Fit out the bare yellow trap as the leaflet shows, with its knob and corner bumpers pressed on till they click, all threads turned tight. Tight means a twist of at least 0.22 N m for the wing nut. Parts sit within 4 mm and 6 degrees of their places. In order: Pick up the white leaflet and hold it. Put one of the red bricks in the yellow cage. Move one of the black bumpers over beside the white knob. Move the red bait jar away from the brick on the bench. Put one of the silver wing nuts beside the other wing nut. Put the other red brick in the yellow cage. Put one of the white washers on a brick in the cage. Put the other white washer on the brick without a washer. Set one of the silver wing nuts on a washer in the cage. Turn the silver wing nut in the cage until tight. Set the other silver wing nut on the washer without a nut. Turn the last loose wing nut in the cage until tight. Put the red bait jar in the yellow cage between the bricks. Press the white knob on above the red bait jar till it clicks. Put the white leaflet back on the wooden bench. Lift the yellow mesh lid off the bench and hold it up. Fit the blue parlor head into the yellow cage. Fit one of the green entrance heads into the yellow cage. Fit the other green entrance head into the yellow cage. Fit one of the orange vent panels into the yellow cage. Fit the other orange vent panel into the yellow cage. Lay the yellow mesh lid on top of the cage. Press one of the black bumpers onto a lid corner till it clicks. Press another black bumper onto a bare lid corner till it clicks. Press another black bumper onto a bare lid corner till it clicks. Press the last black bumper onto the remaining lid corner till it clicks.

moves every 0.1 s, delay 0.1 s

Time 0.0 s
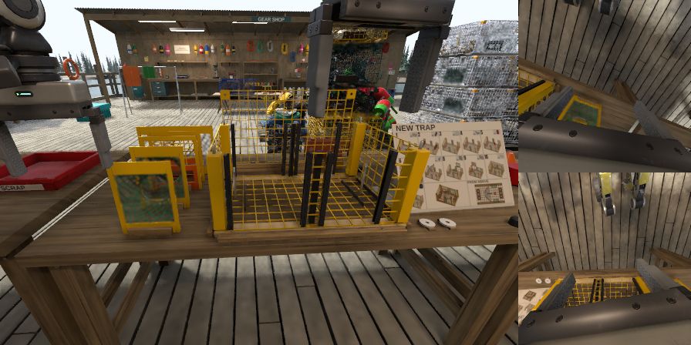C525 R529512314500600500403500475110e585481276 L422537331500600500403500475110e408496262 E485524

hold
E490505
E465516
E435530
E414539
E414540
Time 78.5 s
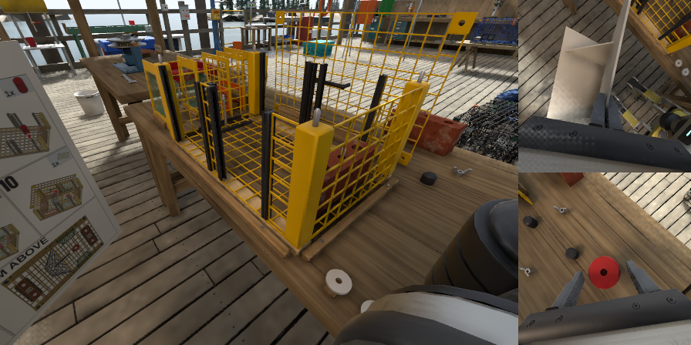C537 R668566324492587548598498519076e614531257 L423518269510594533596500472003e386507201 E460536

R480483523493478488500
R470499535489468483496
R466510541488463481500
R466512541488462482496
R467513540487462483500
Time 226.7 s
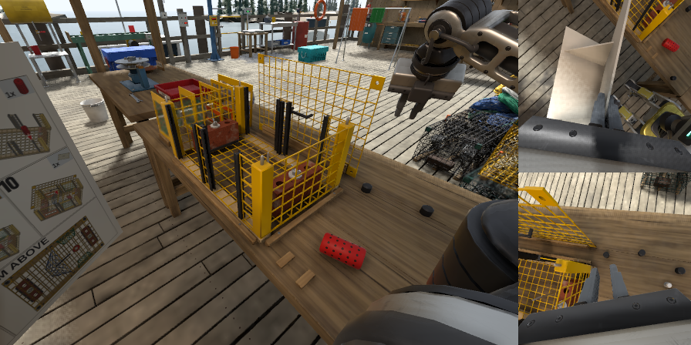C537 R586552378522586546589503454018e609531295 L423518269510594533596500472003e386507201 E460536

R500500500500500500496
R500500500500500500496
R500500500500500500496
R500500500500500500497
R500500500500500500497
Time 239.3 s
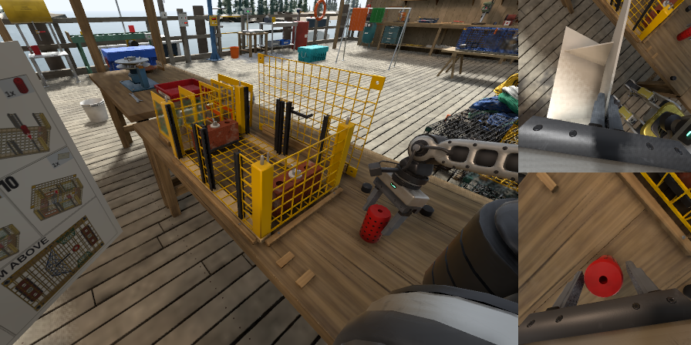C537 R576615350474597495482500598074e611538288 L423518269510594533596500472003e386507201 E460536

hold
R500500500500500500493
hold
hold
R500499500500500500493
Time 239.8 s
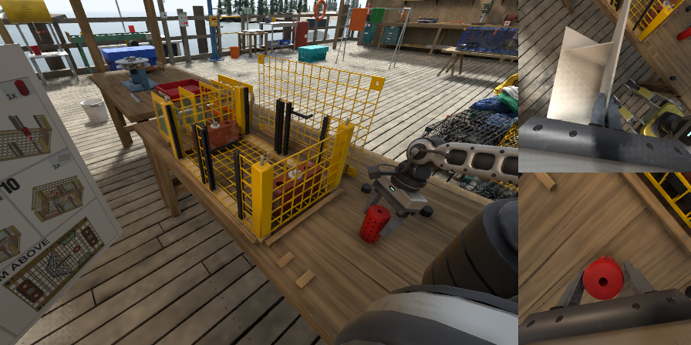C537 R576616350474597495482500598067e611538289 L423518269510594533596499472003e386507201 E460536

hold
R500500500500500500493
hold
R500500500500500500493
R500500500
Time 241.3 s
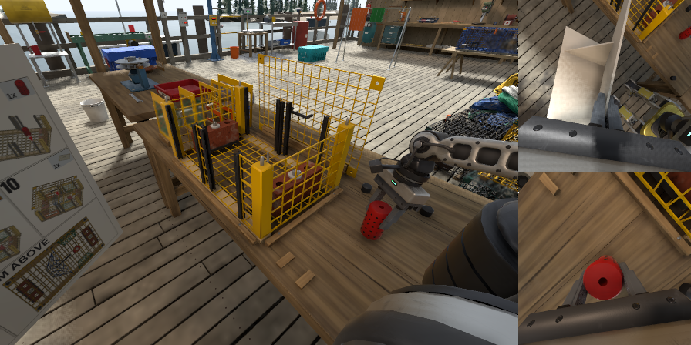C537 R575608351474597496483500599052e612537286 L423518269510594533596500472003e386507201 E460536

R486446513504509498500e500499501
R482443516505512498500e499499505
R480442518506513498500e496497514
R480442518507514497500e493499520
R480442518507514497500
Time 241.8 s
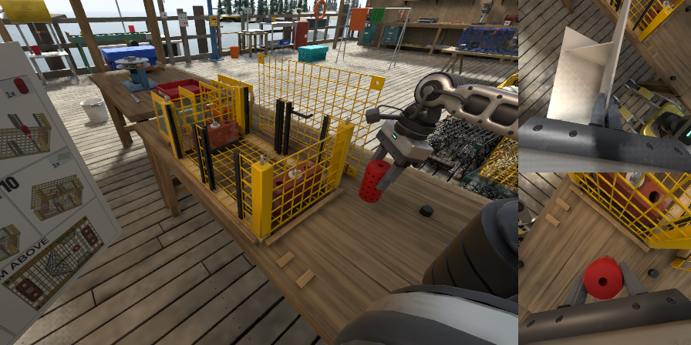C537 R567578359479597509503491600052e610535291 L423518269510594533596500472003e386507201 E460536

R480442519507514497500
R479444520507514498500
R476448522507516499500
R466465530509523502500
R455483538510529507500
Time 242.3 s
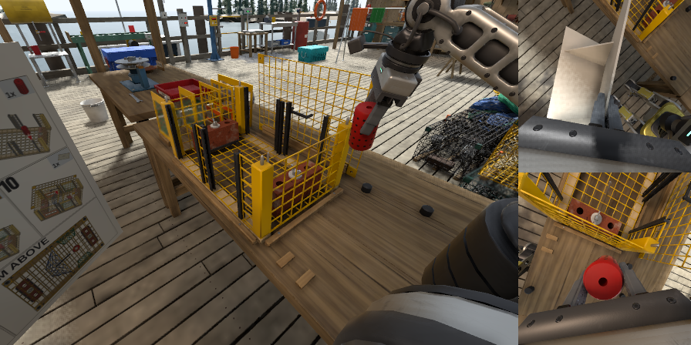C537 R554548370488596527531478592052e600533310 L423518269510594533596500472003e386507201 E460536

R450495541507531510500
R450502539503531511500
R452515536499530510500
R456528533495528509500e460500527
R460538530493526507500
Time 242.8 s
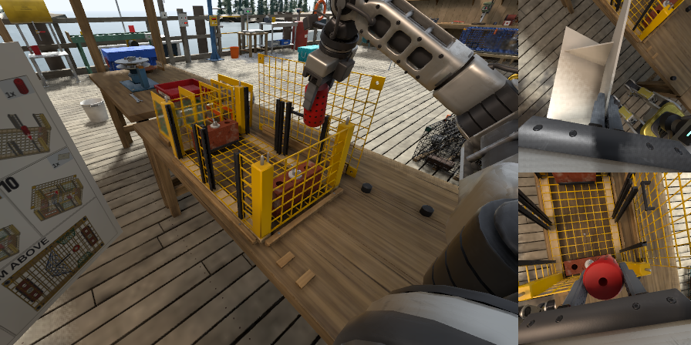C537 R528550390492592538579483559052e579532329 L423518269510594533596500472003e387507201 E460536

R463542528493524506500
R466543525493521506500
R471539522493519505500
R478530517495515504500
R485520511497510503500
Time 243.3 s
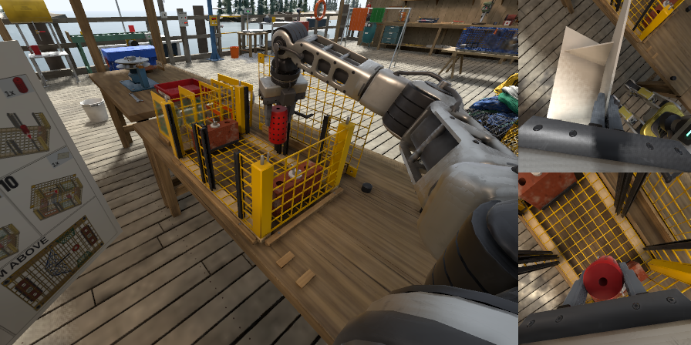C537 R511569402495596527596497527052e561535336 L423518269510594533596500472003e387507201 E460536

R493510506499505501500
R499503502500502500500
hold
R501500500
hold
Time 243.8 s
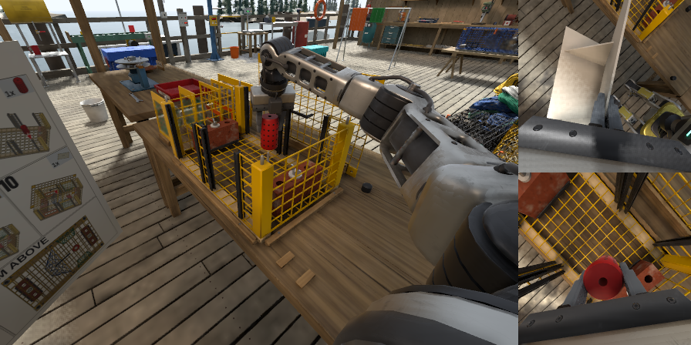C537 R507574406496597525598500518052e555536338 L423518269510594533596500472003e387507201 E460536

hold
hold
R499507501
R498515502500500501500
R499517502
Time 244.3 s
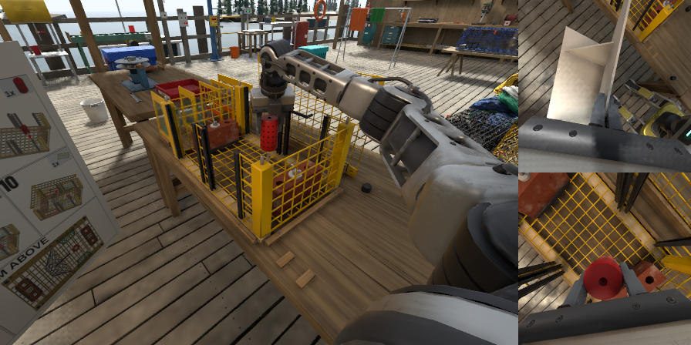C537 R506577406496597525598500518052e555537338 L423518269510594533596499472003e387507201 E460536

R500515501
R500519500
R500526500
R500532500
R500534500
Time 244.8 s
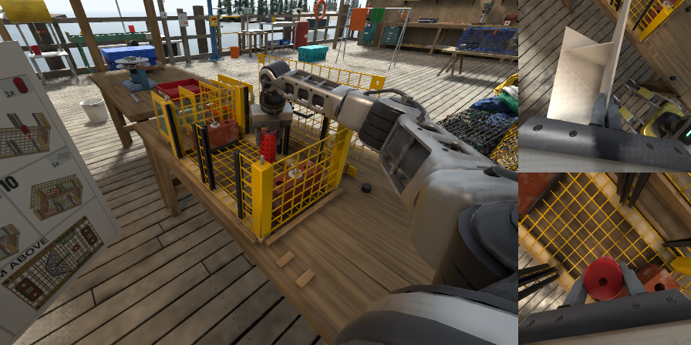C537 R506591406495597525598501518052e555542337 L423518269510594533596499472003e387507201 E460536

R500535499
R500534499
R500530500
R500523500500500500517
R500513500
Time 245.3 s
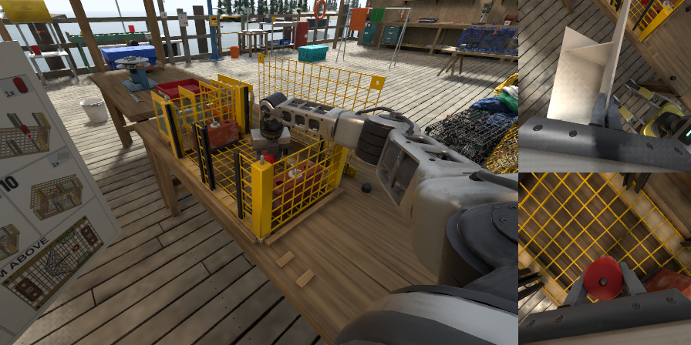C537 R506607406495597525598501518052e555548337 L423518269510594533596499472003e387507201 E460536

hold
hold
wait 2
R501487499
R501473498
R501461497
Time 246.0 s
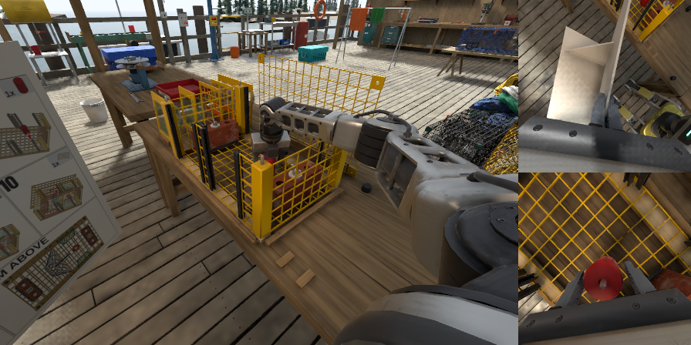C537 R506607406495597525598500518069e555548337 L423518269510594533596499472003e387507201 E460536

R503456495
R516452489501502499500
R529452483503504498500
R536453480503505498500
R537454479503505498500
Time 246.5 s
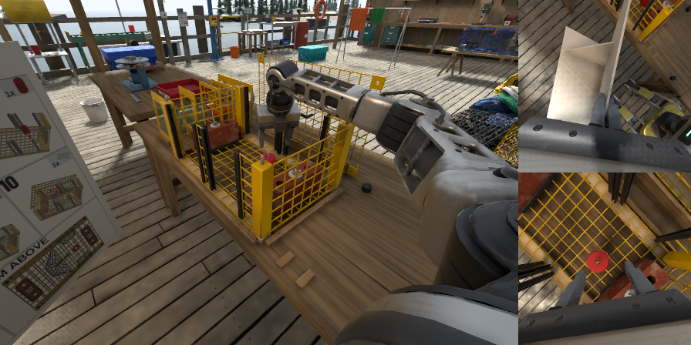C537 R513583401497596528599499515069e565540335 L423518269510594533596499472003e387507201 E460536

R541458477503505498500
R545464475503506498493
R550474472502507497500
R553484469502508496493
R556493468501508496500
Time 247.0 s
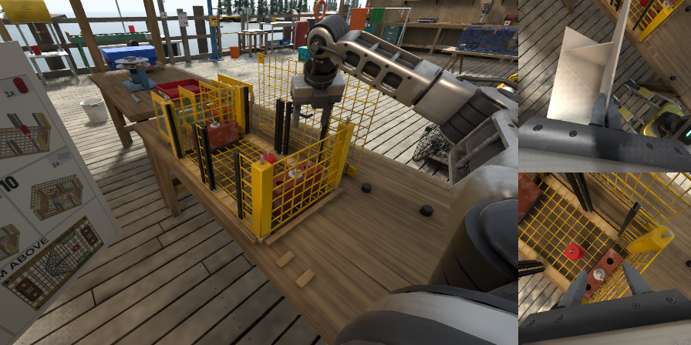C537 R536562389504594534600494504062e585534325 L423518269510594533596499472003e387507201 E460536

R556501467500508497493
R555510467498508497500
R553519468495507498494e530497457
R550526469493507499500e523499460
R547532469491507499500
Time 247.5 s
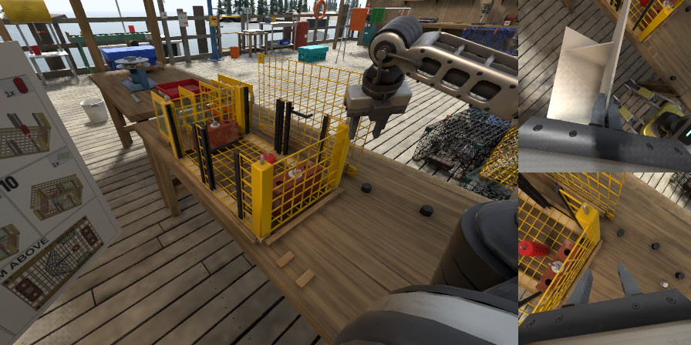C537 R568566370515594530599488489044e607532298 L423518269510594533596499472003e387507201 E460536

R546535470490506500500
R545535470490506501500
R545535470489507502500e509499470
R544535470489506504500e507500472
R543536470488506507500e505502477
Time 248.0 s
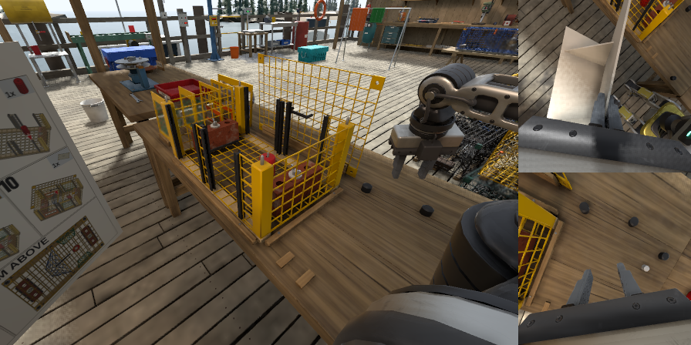C537 R593585353515598509597487479044e613530280 L423518269510594533596499472003e386507201 E460536

R543536469487506508500e503503484
R542536470488506509500e502504489
R541535471488505508500e501505495
R538532473489505508500e500506500
R534528476490505507500e500509504
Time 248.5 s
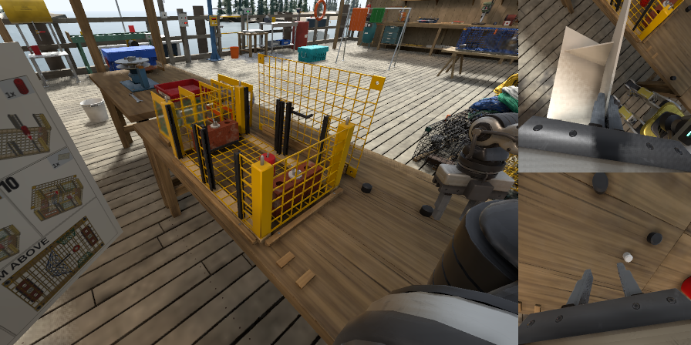C537 R615605337499599486596496471044e614532275 L423518269510594533596499472003e387507201 E460536

R526521481492503505500
R517515488495502504500
R509508494
R503502498499500500500
hold
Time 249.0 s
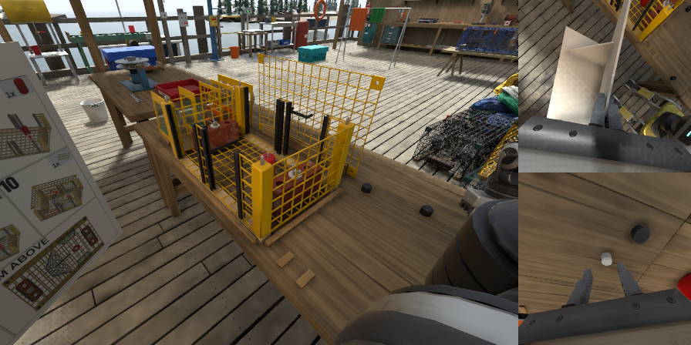C537 R626613330490597476594501466044e614535277 L423518269510594533596499472003e386507201 E460536

hold
hold
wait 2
R500510496500501500500
R499520491
R498525491
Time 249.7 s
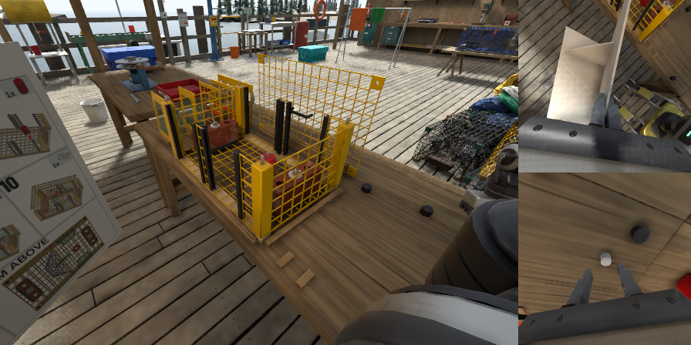C537 R626615329491597475594500466044e614535277 L423518269510594533596499472003e387507201 E460536

R498524493e500510499
R499522495
R500518496
R499510498
R500503500
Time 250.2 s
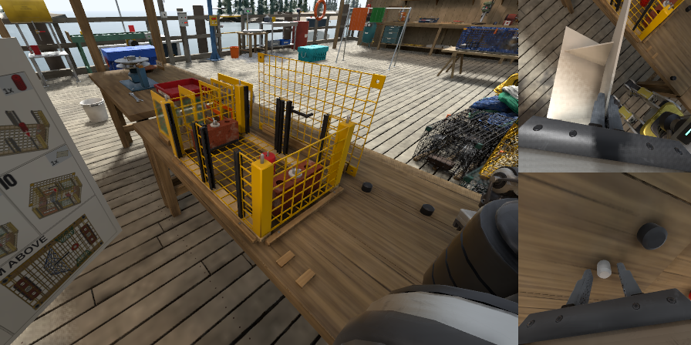C537 R625626325491596475594500466044e614539277 L423517269510594533596500472003e387507201 E460536

R500500500500500499500
R500500500500500499460
R500500500500500500460
R500500500500500500473
hold
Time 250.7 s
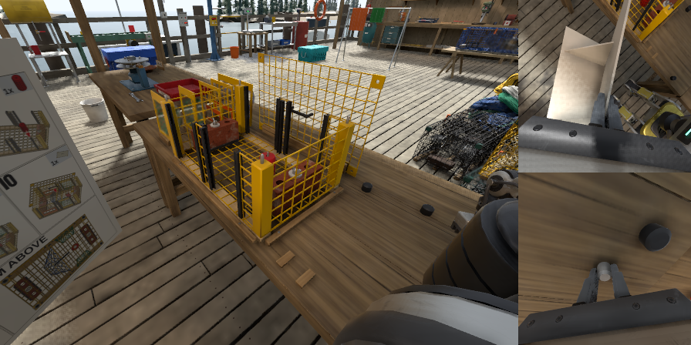C537 R625627325492597476594500466023e614539277 L423517269510594533596500472003e387507201 E460536

hold
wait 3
R500487500
R499473501501499500500
R490464507502492499500e502486489
R480461515504483497500e500485493
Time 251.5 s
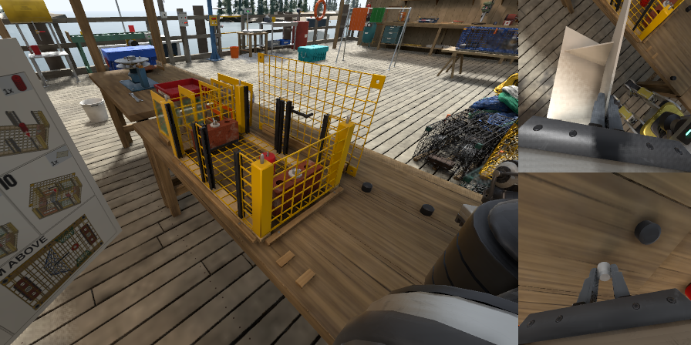C537 R623618326494597477596499471022e614535274 L423517269510594533596500472003e387507201 E460536

R469461524506475495500e500486498
R462463528507469493500e499488504
R459464532508466493500e498490510
R458464533508466493500e497493515
R457464533508466494500e497498517
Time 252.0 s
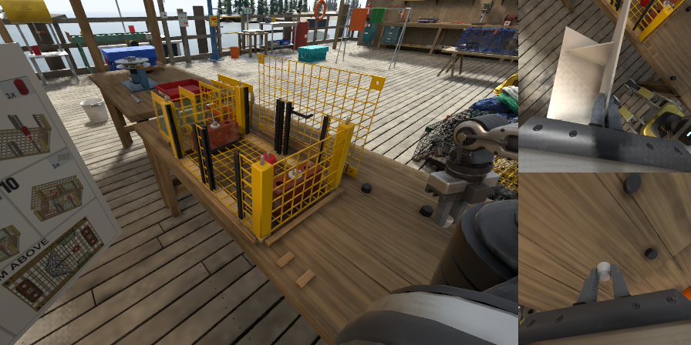C537 R606599340513599491597489520022e614530275 L423518269510594533596499472003e386507201 E460536

R457464532507466494500
R456464533507466494500
R456464533505466493500
R456464533504467493500e488506536
R455465533502467494500
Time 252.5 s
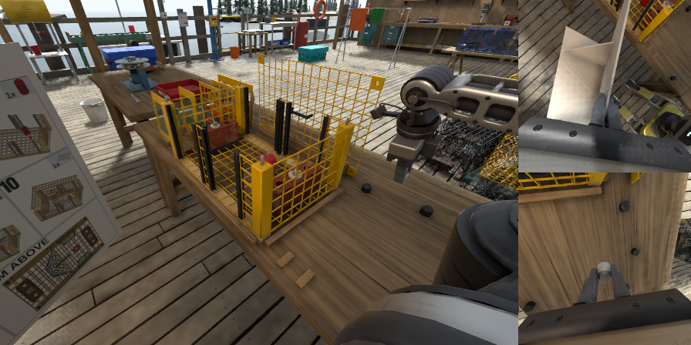C537 R579577359524596517560472575022e609529293 L423518269510594533596499472003e386507201 E460536

R454466533501466494500
R453467532501466493500
R451472533500465493500
R449478535497463493500
R447487536495461492500
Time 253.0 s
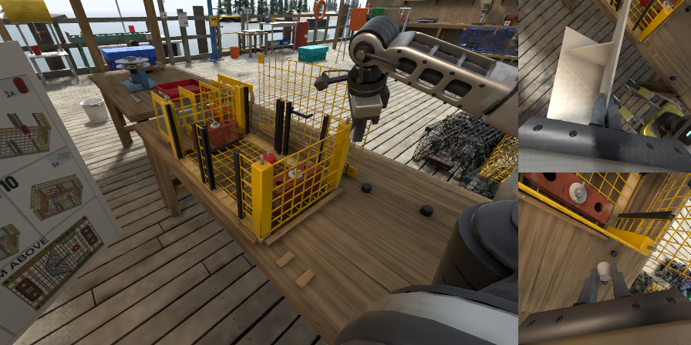C537 R556562376520593530505468595022e599532311 L423518269510594533596500472003e386507201 E460536

R446497535494460492500e455506540
R447509534493461492500e455503533
R448519533493462492500e455503528
R451529531493464492500
R455536529494467493500
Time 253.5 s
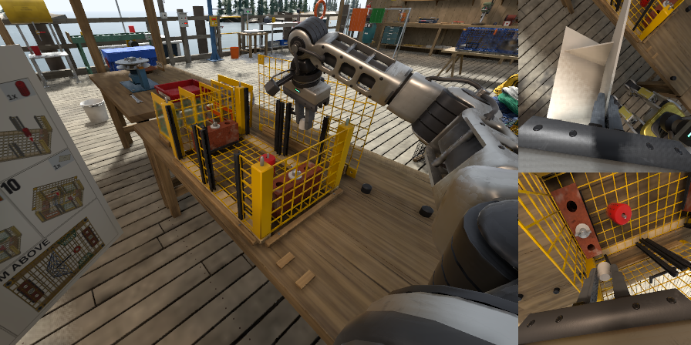C537 R525567395512595528432487572022e569536334 L423518269510594533596499472003e386507201 E460536

R460538526495470494500
R465535523495473494500
R473527518496479496500
R482519513498485497500
R492510507
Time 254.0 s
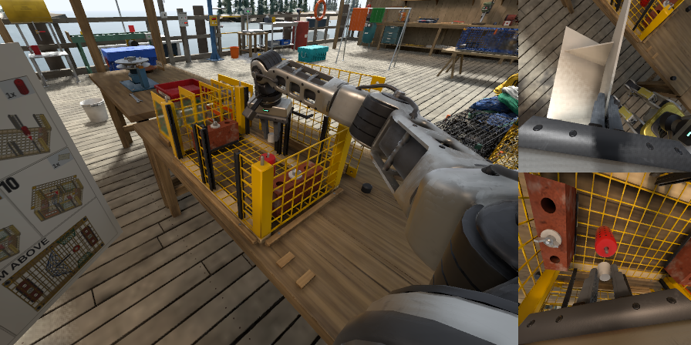C537 R507583406509597524407500536022e549540339 L423518269510594533596500472003e387507201 E460536

R498504502500498500500
hold
hold
hold
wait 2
R501508500
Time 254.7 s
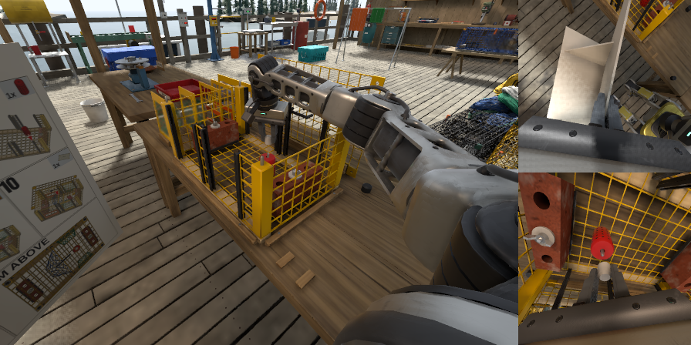C537 R507584407509597524406500534022e548540339 L423518269510594533596499472003e386507201 E460536

R501517499499500500500
R500519499
R500515499499500501500
R500509499
hold
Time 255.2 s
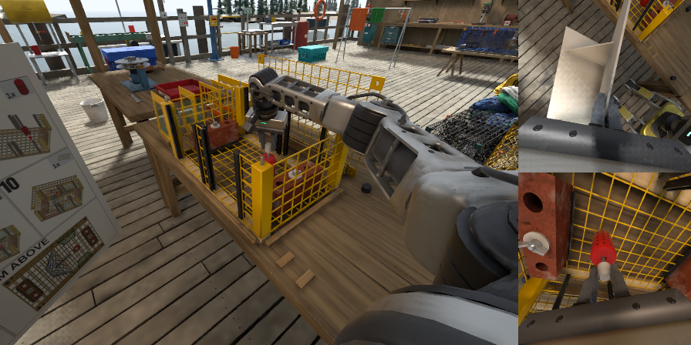C537 R507592406508597523406500534022e549543338 L423518269510594533596499472003e386507201 E460536

R500500500
hold
hold
R500502500
R500504500
R500506500
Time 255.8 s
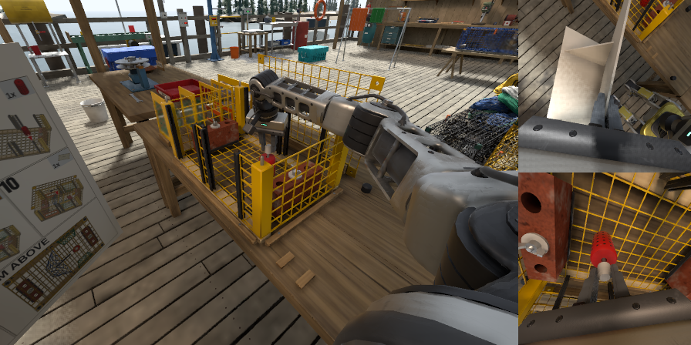C537 R507593406508597523406500534022e549543338 L423518269510594533596499472003e386507201 E460536

R500506500
hold
hold
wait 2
R501501501
R501503501
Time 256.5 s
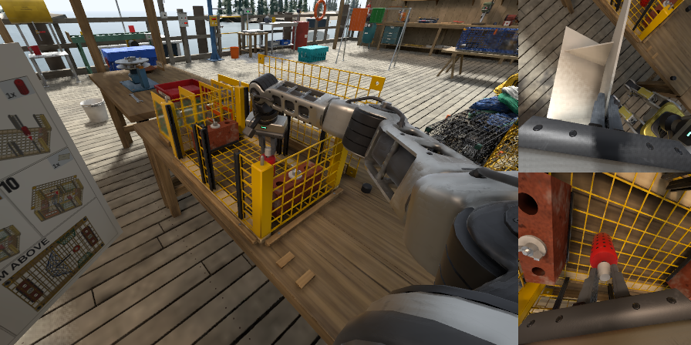C537 R507594406508597523406500534022e549544338 L423518269510594533596499472003e386507201 E460536

R501505501
R501506501
R501506501
R501507501
R501507501
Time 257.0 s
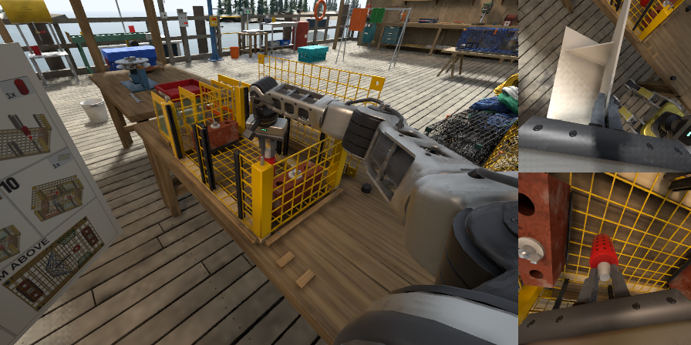C536 R507596407508597523406499534022e549545339 L423518269510594533596500472003e386507201 E460536

R501509501
R501510501
R501511501
R501512501
R501513501
R501514501
R501515501
R501517502
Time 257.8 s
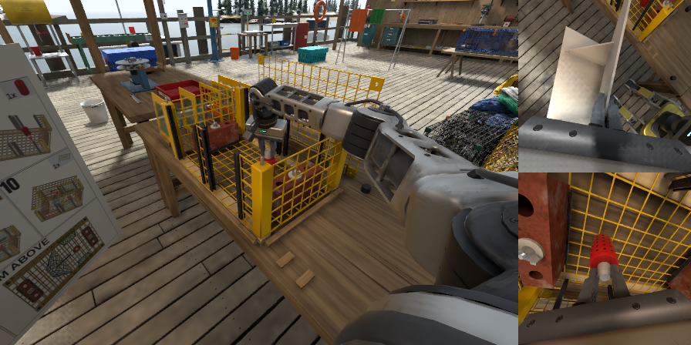C536 R507597407508597524406499534022e549545339 L423518269510594533596500472003e386507202 E460536

R502518502
R502519502
R502520501
R501521501
R501522501
R501523501
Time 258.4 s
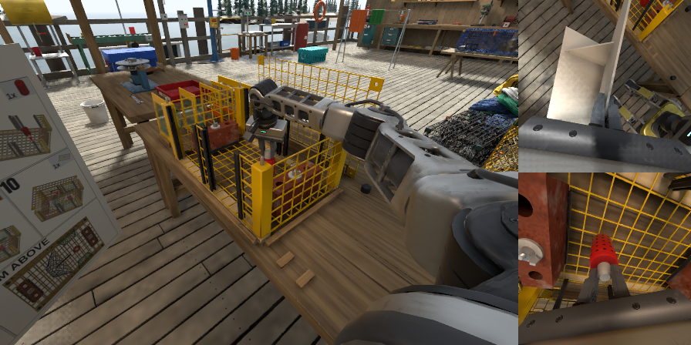C536 R507597407508597525406499534023e549545339 L423518269510594533596500472003e386507202 E460536

R502524501
R502525501
R501526501
R501526501
R501527501
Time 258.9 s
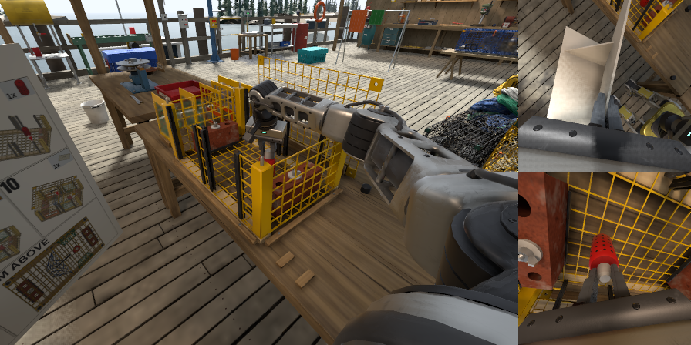C536 R507598408508596525406499534023e549546339 L423518269510594533596500472003e386507202 E460536

R500504503499500500500
R501503502
hold
hold
hold
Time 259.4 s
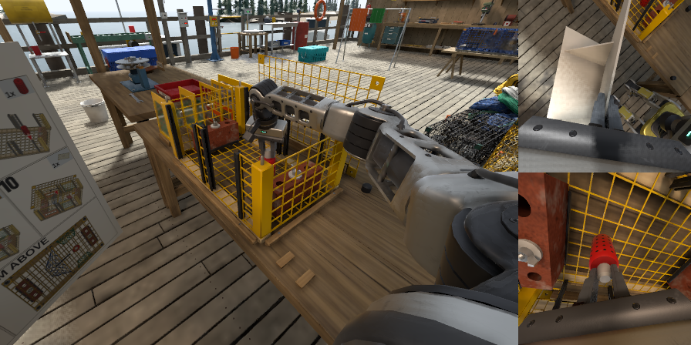C536 R507597407508597524406499534022e549545338 L423518269510594533596500472003e387507201 E460536

hold
R500501501
hold
hold
L500500500
R500500500
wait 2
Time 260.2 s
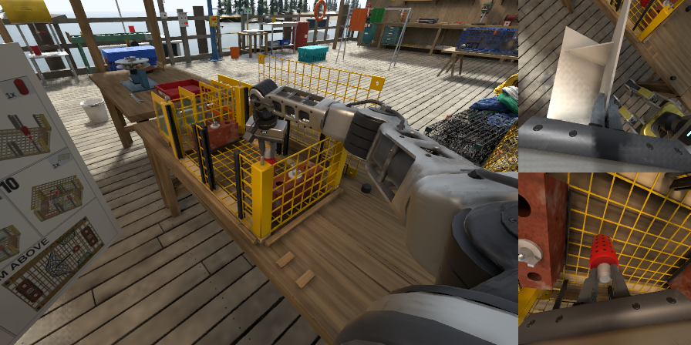C537 R507597406508597524406499534022e550545338 L423518269510594533596500472003e386507201 E460536

hold
R500500500500500500517
hold
hold
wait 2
R500494500499500499500
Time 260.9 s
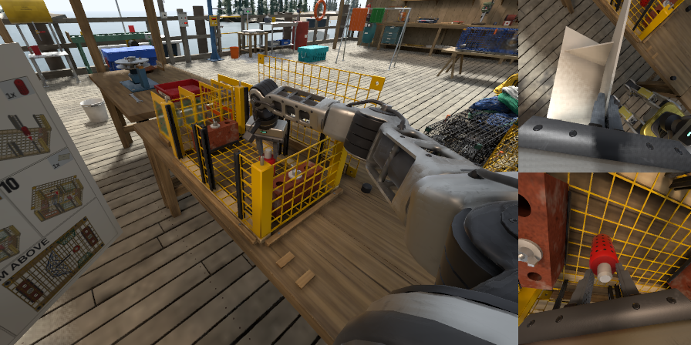C537 R507597406508597524406499534039e550545338 L423518269510594533596499472003e386507201 E460536

R501484500498499499500
R501471495498499500500
R501460488498500500500
R502457474497500501500
R503461458495500502500
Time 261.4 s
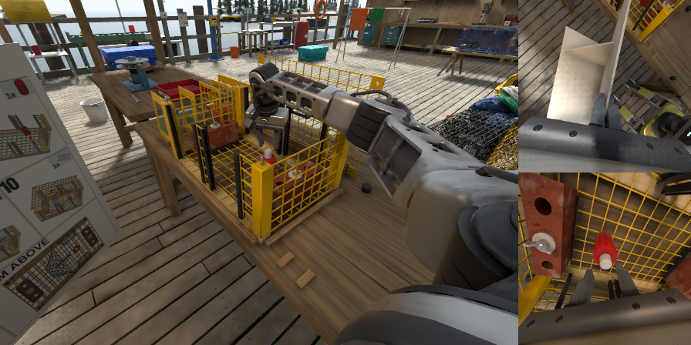C537 R507583402508597521406500534039e553539338 L423518269510594533596499472003e386507201 E460536

R504465450495500502500
R504465447494500502500
R503465447494500502500
R503465447494500502500e520482493 Le500500500
R504469445493500502500e519476492
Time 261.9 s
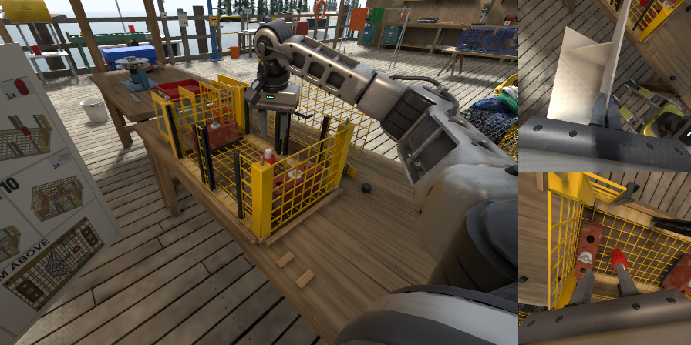C537 R509566378504599514406500533039e564536336 L423518269510594533596499472003e386507201 E460536

R504473443492501502500e519481491
R504485444493501502500e517487491
R504499447493500501500e518496491
R503510458494500501500e514502493
R501516474496500501500
